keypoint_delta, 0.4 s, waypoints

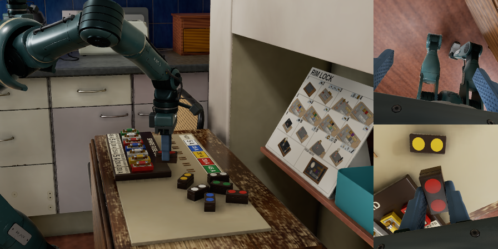R -52 444 1267, 0 100 0, -9 0 -100, 26. L -564 218 1680, 0 100 0, 80 0 -60, 110. Base. Camera 1294, 0 27 96, 100 -1 0

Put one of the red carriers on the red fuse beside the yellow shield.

R435503558490500476506500528 L500500500 B500500500
